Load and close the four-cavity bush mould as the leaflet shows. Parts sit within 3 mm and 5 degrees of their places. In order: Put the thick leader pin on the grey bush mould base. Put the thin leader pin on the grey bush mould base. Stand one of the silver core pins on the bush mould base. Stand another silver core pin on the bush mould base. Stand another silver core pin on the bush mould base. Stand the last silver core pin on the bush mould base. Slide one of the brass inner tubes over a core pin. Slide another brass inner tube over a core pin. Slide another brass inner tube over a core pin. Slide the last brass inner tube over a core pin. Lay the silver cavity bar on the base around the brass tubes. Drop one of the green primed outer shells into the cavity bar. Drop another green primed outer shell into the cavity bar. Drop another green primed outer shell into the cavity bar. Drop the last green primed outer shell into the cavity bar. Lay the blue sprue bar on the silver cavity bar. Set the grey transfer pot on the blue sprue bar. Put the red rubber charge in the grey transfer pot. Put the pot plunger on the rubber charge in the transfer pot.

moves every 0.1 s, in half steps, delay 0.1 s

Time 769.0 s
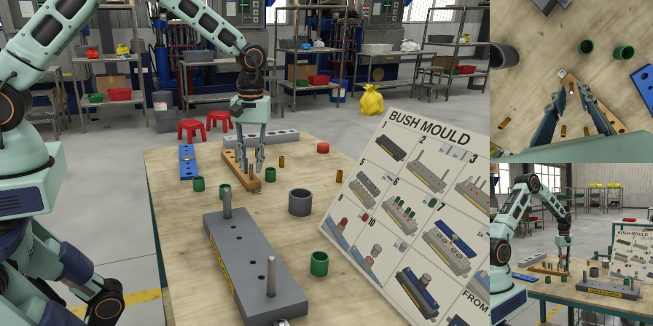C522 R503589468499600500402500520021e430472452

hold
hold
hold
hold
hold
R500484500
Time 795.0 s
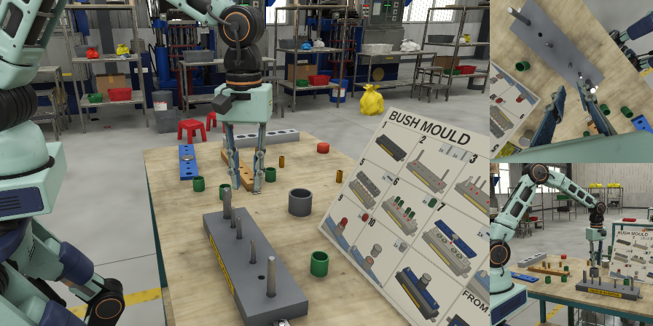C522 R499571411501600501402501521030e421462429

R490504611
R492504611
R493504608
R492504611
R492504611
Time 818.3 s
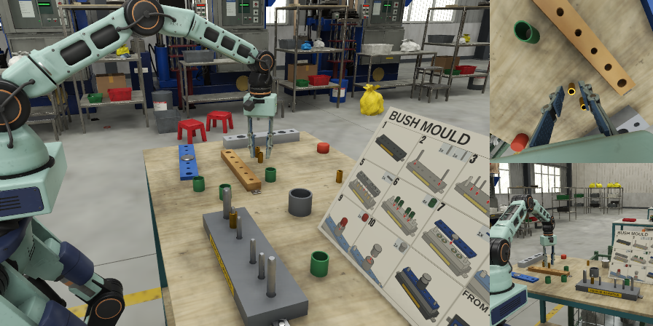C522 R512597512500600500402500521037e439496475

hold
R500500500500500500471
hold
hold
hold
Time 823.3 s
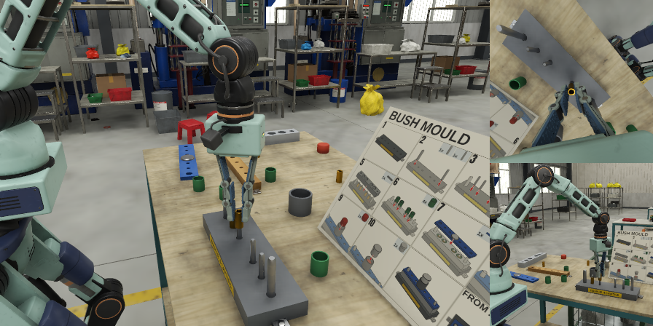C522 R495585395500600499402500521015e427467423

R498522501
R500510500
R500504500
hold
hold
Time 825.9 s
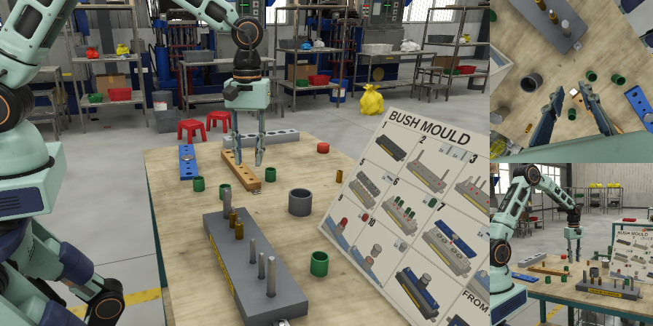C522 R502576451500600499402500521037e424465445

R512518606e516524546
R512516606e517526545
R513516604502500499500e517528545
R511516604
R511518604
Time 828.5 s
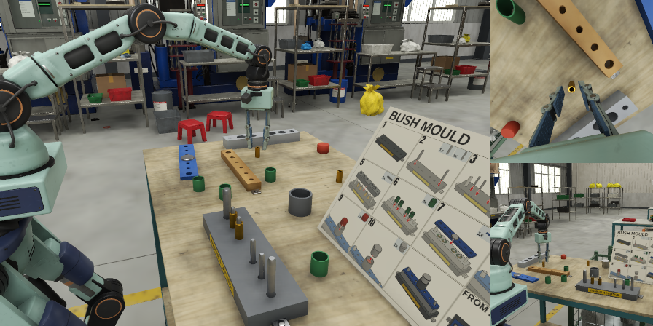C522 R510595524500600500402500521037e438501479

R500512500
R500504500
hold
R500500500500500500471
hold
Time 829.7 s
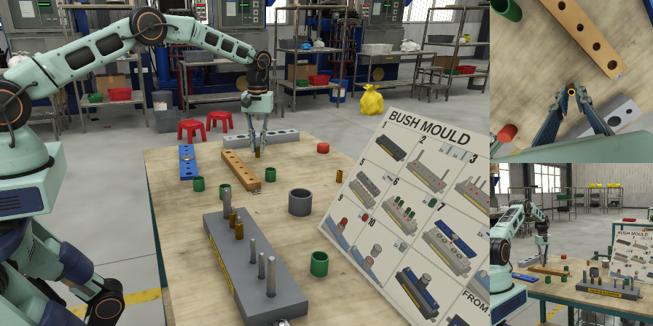C522 R510597524500600500402500521016e439501480

R499472487
R497468458
R497472427
R497476403e485436456
R494480391
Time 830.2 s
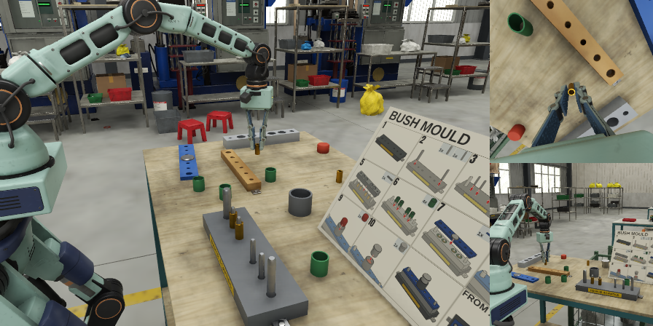C522 R510591513500600501402500521016e436489472

R494484387
R495484389
R495484389
R493482389
R494482387
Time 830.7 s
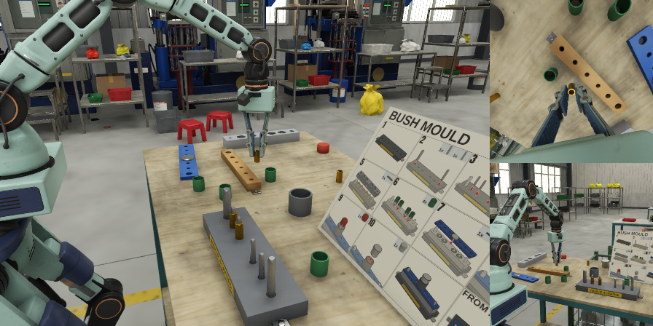C522 R508586483500600501402500521016e432476457

R495484389
R496484386
R494484387
R494484387498500501500
R494484387
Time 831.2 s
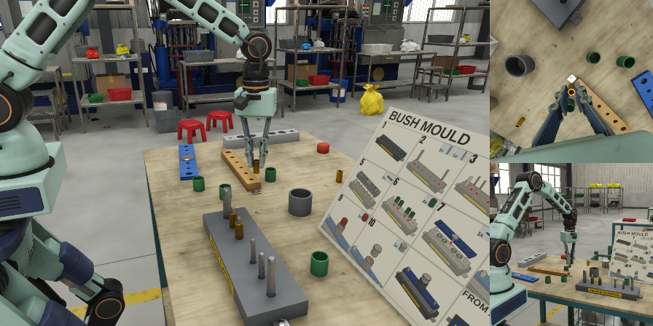C522 R506582453500600501402500521016e429469443

R494482387e490486463
R493484389
R493484389
R493484385
R495484384
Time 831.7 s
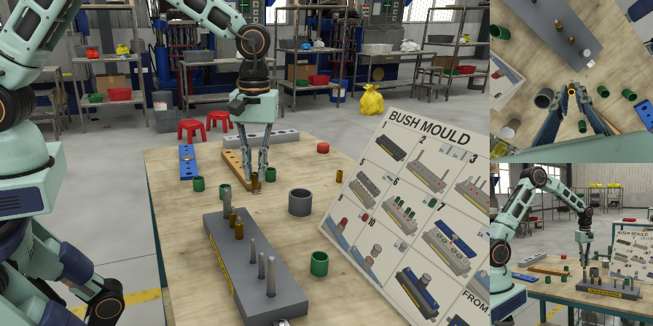C522 R504577423500600501402500521016e427466432

R494484387
R495484389
R496484391
R494486391
R493490398
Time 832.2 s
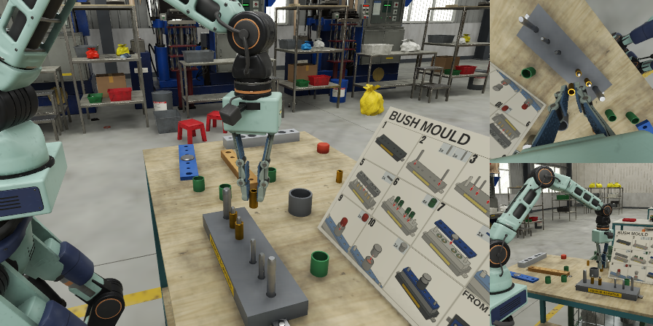C522 R502573392500600501402499521016e427468419

R495500419
R497508444497500499500
R499510472
R500508489
R501506497
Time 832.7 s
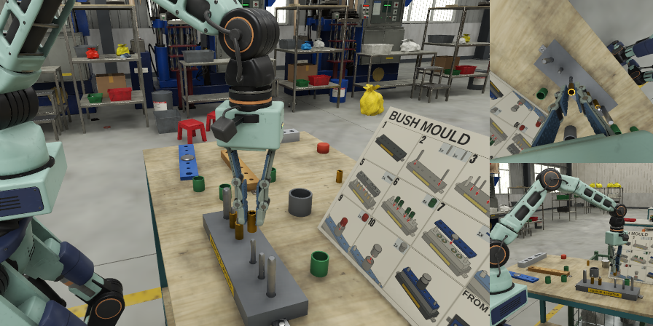C522 R501574376500600500402500521016e429470413

hold
hold
hold
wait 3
R501512502
R501524502
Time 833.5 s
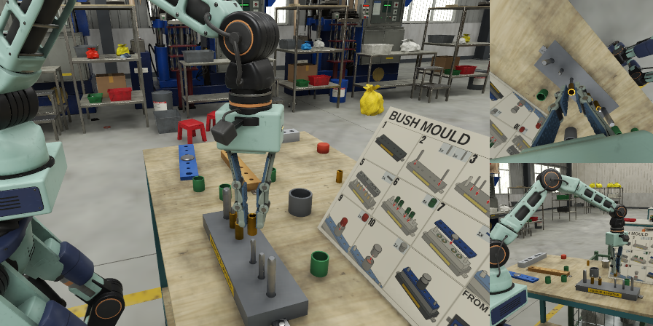C522 R501575376500600500402500521016e429470413

R501528502
R502526499
R500534500
R500544500
R500542500
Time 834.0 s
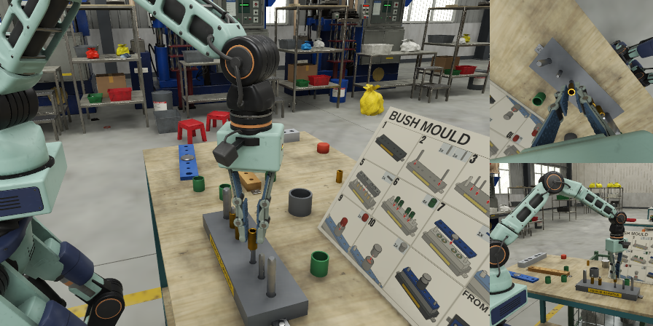C522 R501584376500600500402500521016e432473412

R500534500
R500522500
R500512500
hold
hold
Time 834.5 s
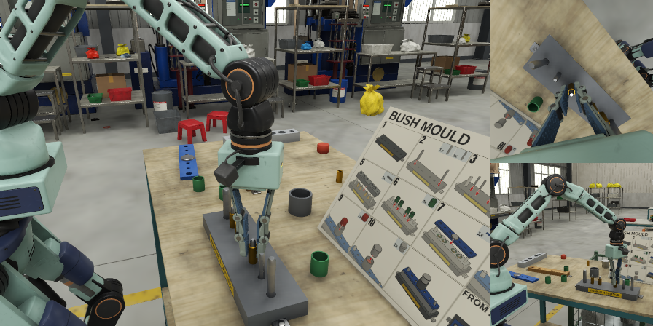C522 R501589376500600500402500521016e434475412

R500504500501500502511
hold
R500502500500500500500
hold
hold
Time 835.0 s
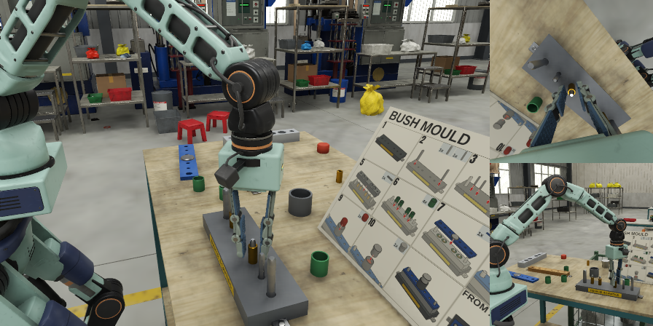C522 R501590377500600500402500521027e434475411

hold
R500482500
R501462502e490486511
R507442510498494501500e486482519
R516436526498488501510e488482523
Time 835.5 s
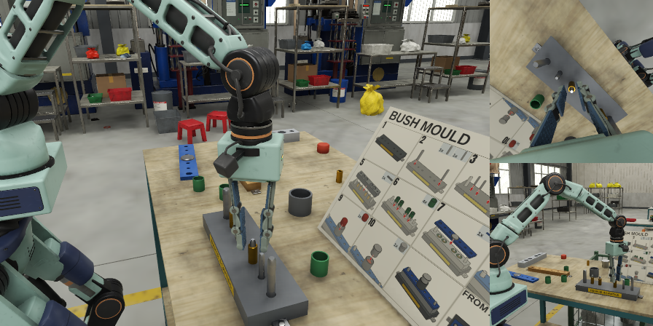C522 R502582377500600500402500519027e432473413

R530450548494478501500
R543468568492470501500
R550490579490466502500
R550500579491464500500
R551506581491464500500
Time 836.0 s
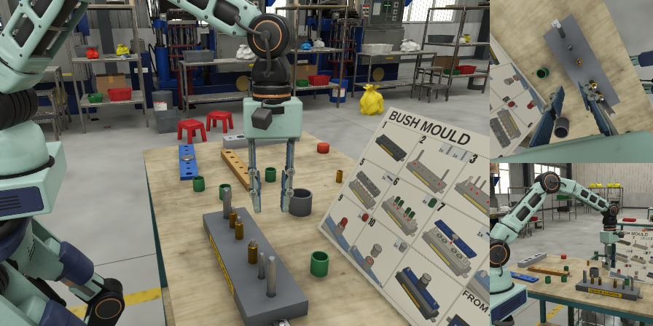C522 R513575394500600493400500492037e434473423

R550506579490464498500
R552510580490464498500
R552508578491464495500
R551508581491464495500
R550508579491464495500
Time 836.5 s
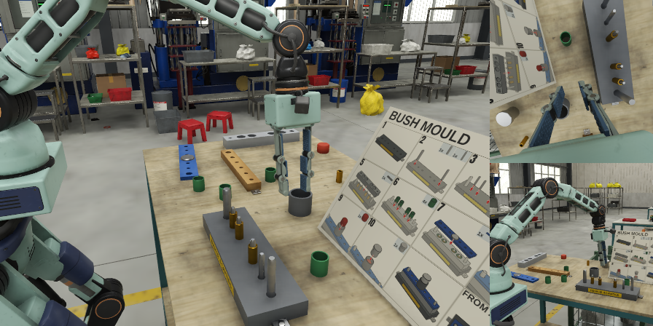C522 R527577415506599485408500460037e440478432

R552508580491464495500
R552508578493464494500
R550508579492464492500
R549508577492464492500
R552506580494464492500
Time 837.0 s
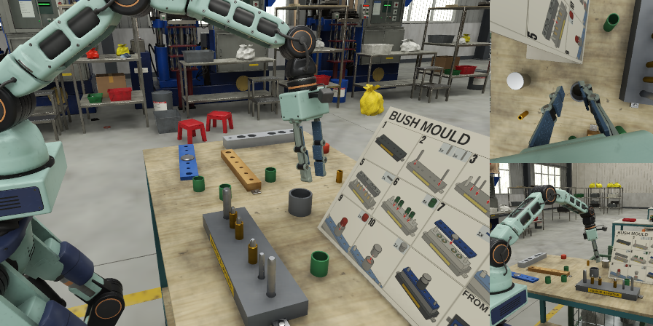C522 R541579437517597481427499431037e445486442

R552508578494464492500
R552508580494464492500
R551508581496464491500
R550508579496464491500
R550506579495464489500
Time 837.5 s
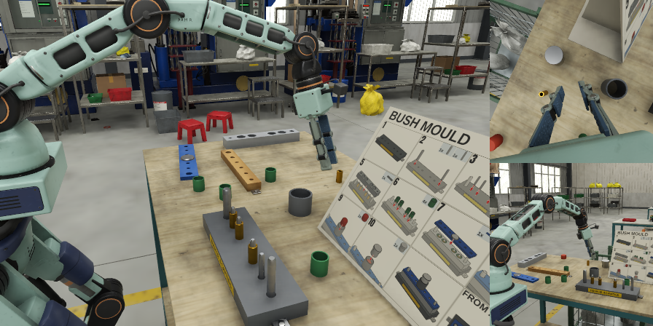C522 R554581458529594484454499411037e450498449

R549510577498466490500
R545512568498470490500
R535516550499476492500
R525520537499482494500
R515516520
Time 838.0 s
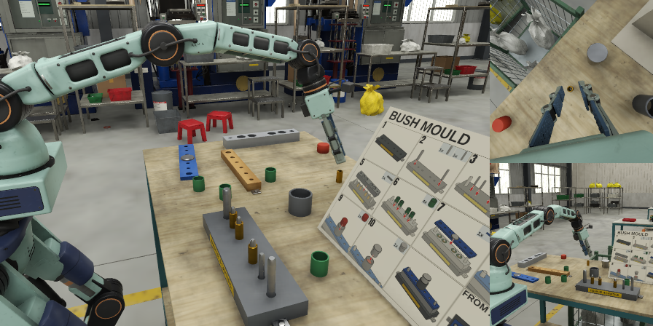C522 R565585474539592491478499402037e454511455

R506512508502496499500
hold
hold
hold
hold
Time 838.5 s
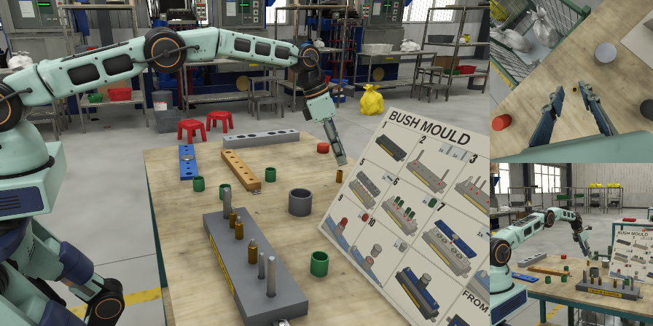C522 R566587475539592492480500402037e455513455

hold
R498510496499500498500
R497522493
R499534492
R500540496
R500540500
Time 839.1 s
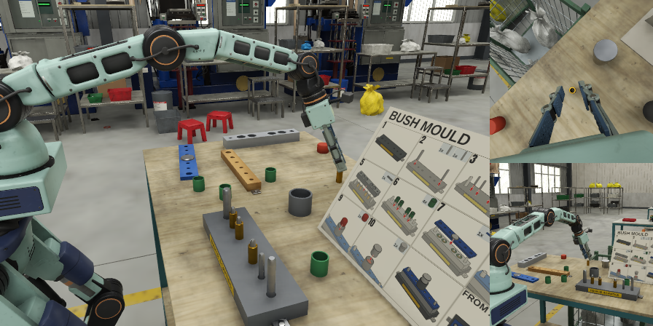C522 R565593474540591492480500402037e455513454

R500528500
R500514500
hold
hold
R500498500500502500471
hold
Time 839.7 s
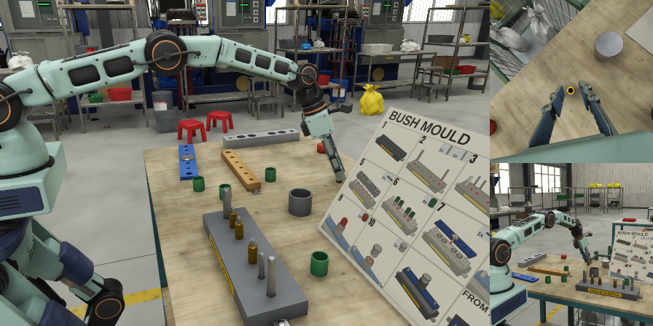C522 R565597474540591492479500402037e455514455

hold
hold
hold
hold
hold
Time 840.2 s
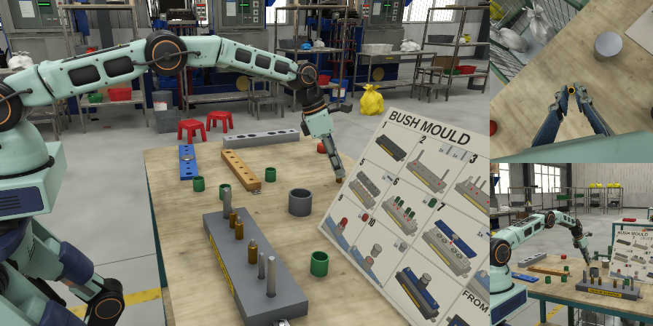C522 R565597474540591491479500402015e455514455

hold
R499480498
R495460493
R483440470500504500500
R467440445500508500500
R455448422500510500500
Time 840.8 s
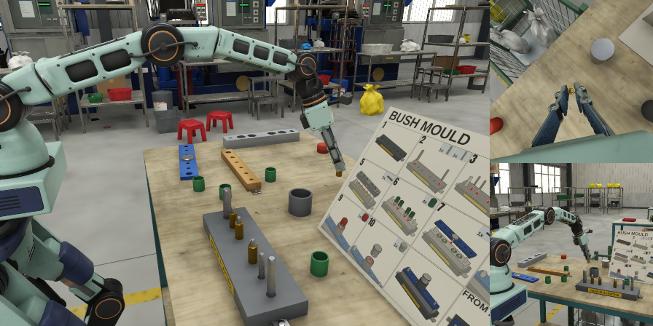C522 R563588469540591490477500403015e451501451

R447464410499512503500e457410466
R447480403499514503500e460426469
R446486401499514503500
R444488402500514500500
R444488402500514500500
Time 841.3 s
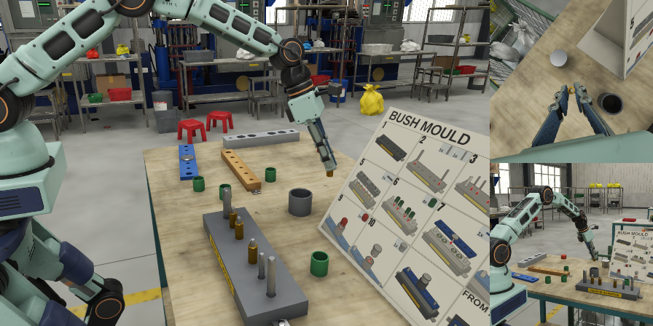C522 R549580445539591486466500406015e440480442

R444488402499514503500
R445488400499514503500
R447488403501514502500
R444488402500516500500
R444488402498514501500
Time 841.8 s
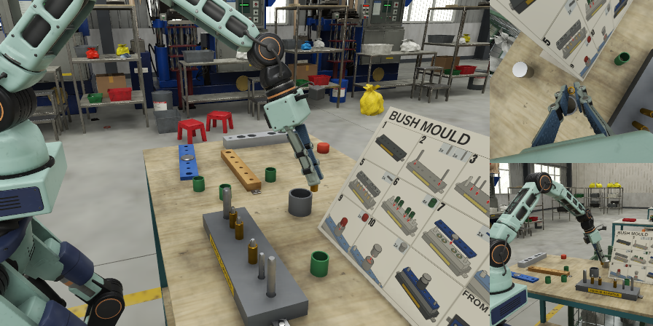C522 R533577418537591481454501411015e430469432

R444488402499514503500
R447488403501514502500
R443490400500514500500
R444488402498514501500
R445488404498514501500
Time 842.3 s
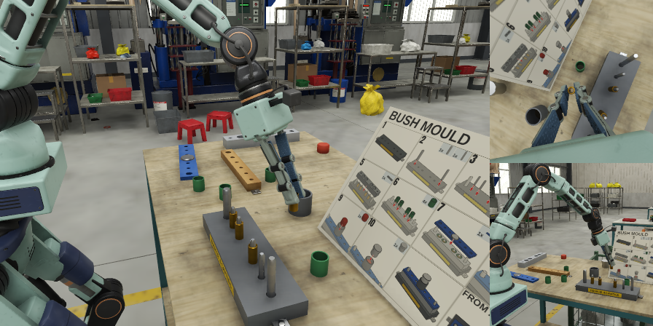C522 R518574392534591477443500418015e421462423

R448490405499514503500e477488477
R450494411500514500500e481492478
R461502430500510500500e488496481
R472510451498506501500
R487512475498504501500
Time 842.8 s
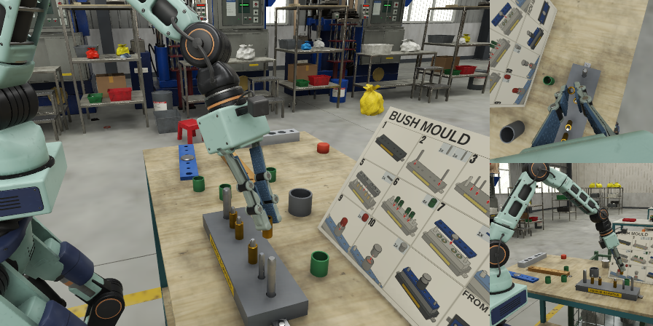C522 R505573369531591473434500425015e416460417

R496510491
R499506498
hold
hold
hold
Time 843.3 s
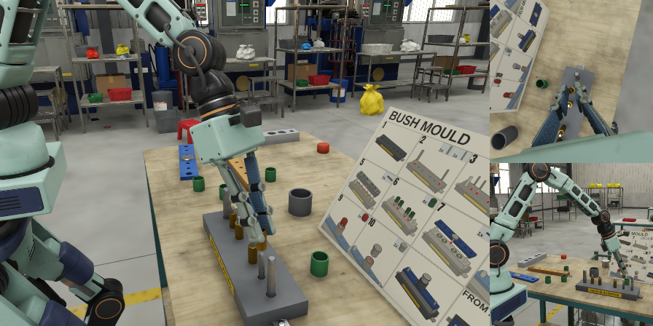C522 R504575367531591472433500426015e417461417

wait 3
R500508500503500501500
R501520502
R500526500
R498528501
R500536500
R500544500
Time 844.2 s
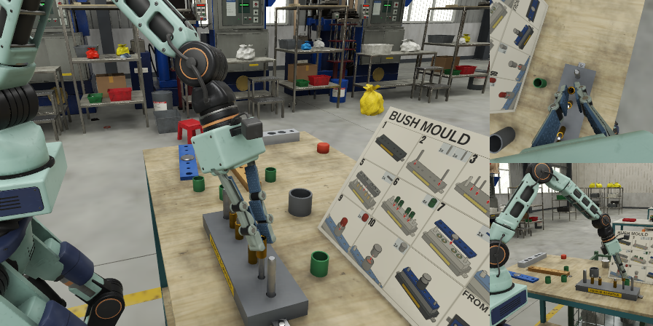C522 R504580368530591473433500426015e420463416

R500542500
R500532500
R500520500
R500510500
hold
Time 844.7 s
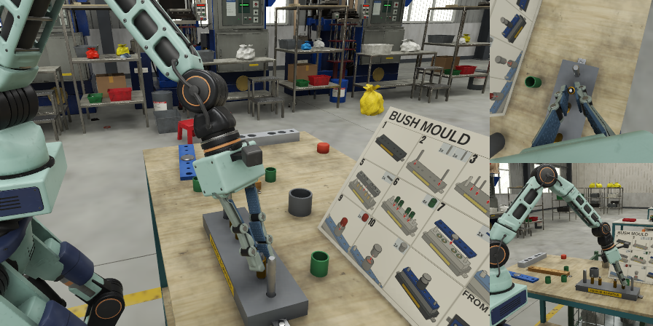C522 R504589367530591473433500426015e424466415

hold
hold
R500500500500500500511
hold
hold
hold
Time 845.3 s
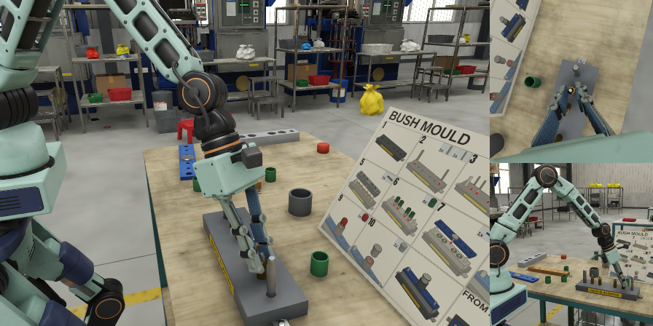C522 R504589367530591473433500426027e424466415

hold
hold
R500482500
R499464503
R500452515500498500500
R501454532500496500540
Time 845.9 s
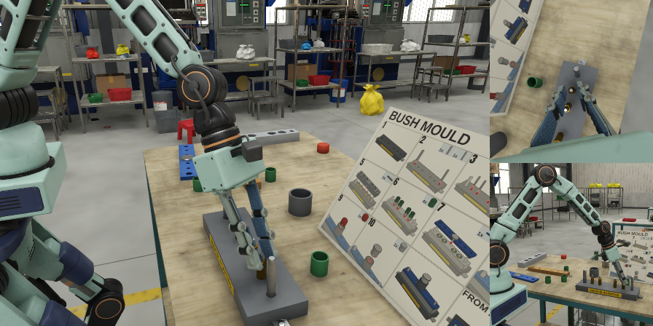C522 R504584368530591473433500426027e421463416

R505464561500490500540
R505480587500486500540
R506494604500484500540
R506502609500484500528
R506504609501484502500
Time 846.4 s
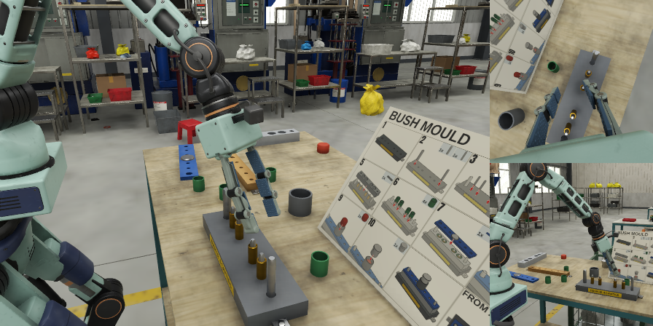C522 R505578389533591476442500418070e415459425

R506502609501482502500
R506504609500482500500
R506504609502484499500e498498540
R507504611502484499500
R505504607500482500500
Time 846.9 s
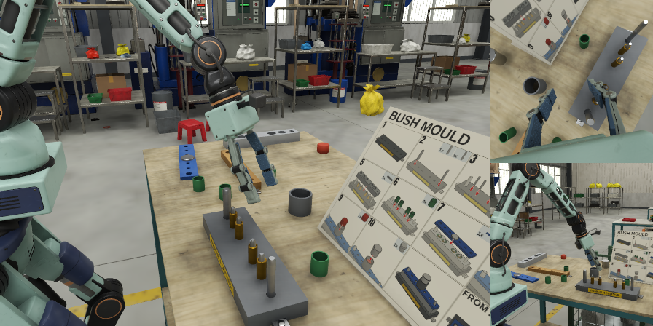C522 R507579418537591482455500411077e414458436

R504504605501482502500
R505504607501484502500
R505504607500484500500
R507504611502482499500
R506502609502482499500
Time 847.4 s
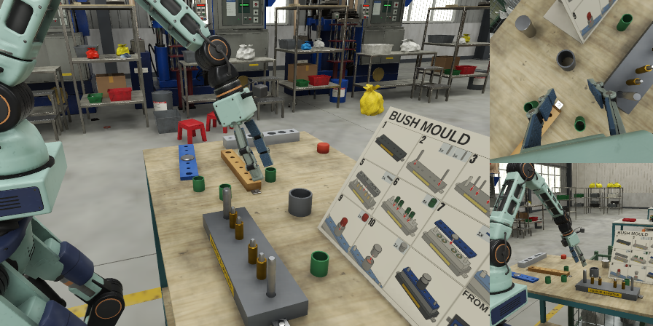C522 R509580447538591488470500405077e416460444

R506504609500484500500
R505504611500484500500
R505504607502484499500
R506502604502482499500e511518539
R506502609500482500500
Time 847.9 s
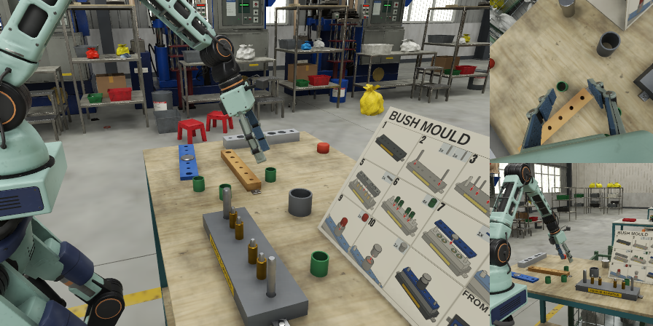C522 R511581476540591494485500401077e419464455

R506504609500482500500
R506504609502482499500
R506504609502484499500
R505504607500484500500
R505502607502482499500
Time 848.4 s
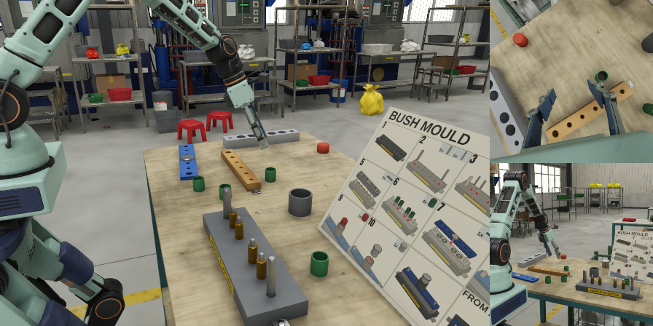C522 R513582506540592500501500400077e423472465

R505502607502482499500
R505502607502484499500
R505504607502484499500
R505504611502482499500
R506504609499482498500
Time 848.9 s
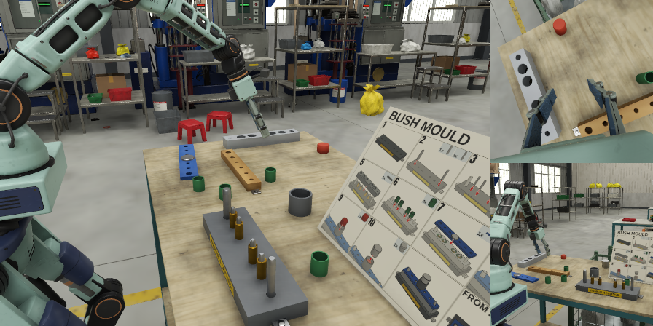C522 R514583535539592507517500401077e429484476

R506506602499484498500
R506510593502486499500
R505514572502488499500
R505516546502492499500
R501512523
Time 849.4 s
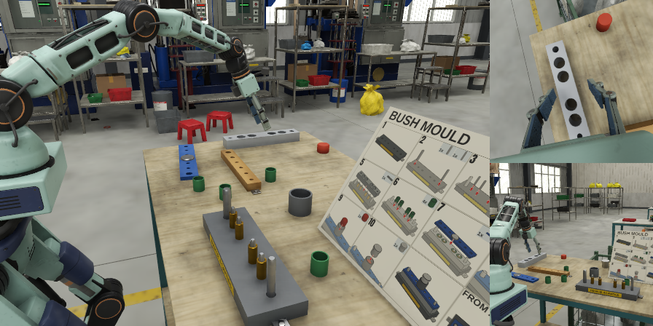C522 R516586559538592511530499404077e432502487

R501508508
R501504502
hold
R500500500
hold
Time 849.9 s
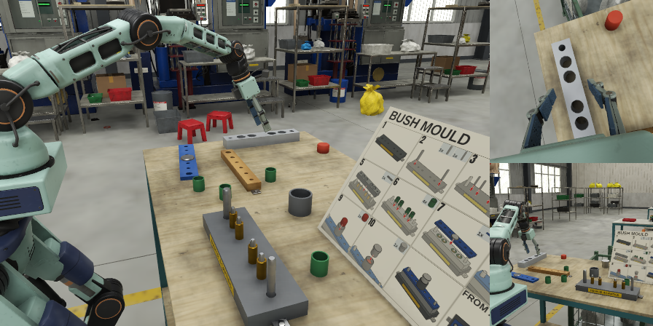C522 R516587561538592512530500405077e433503488

hold
R497512499499498498500
R495526498
R496538500
R497544499
R500540500
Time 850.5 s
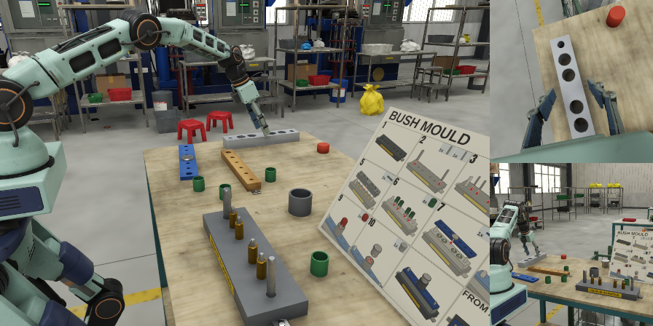C522 R515593561539591512531500405077e433504488

R500530500
R500514500
R500504500
hold
R500500500500498500462
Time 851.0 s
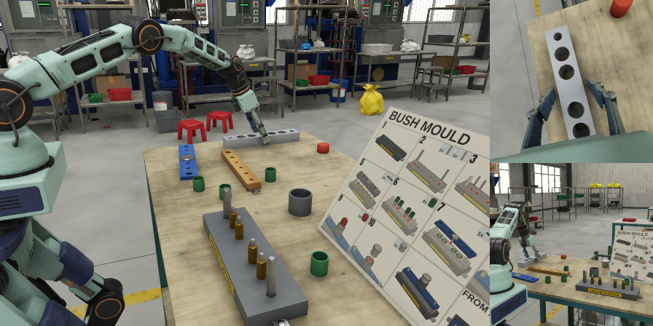C522 R515599561539591512531500405077e433506489

hold
hold
hold
hold
hold
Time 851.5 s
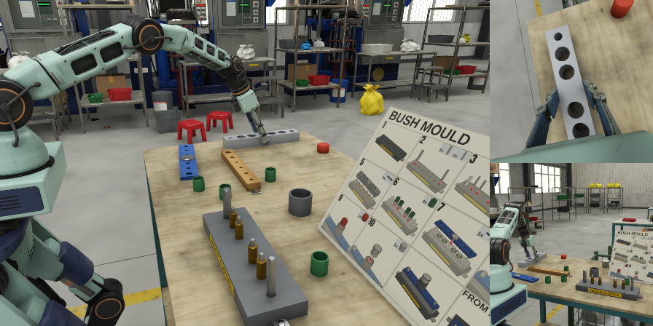C522 R515599561539591513532500405053e433506489

hold
hold
R500486496500504500500
R500472489500508500500
R497460469502524499500
R495456448504540498500e470450500
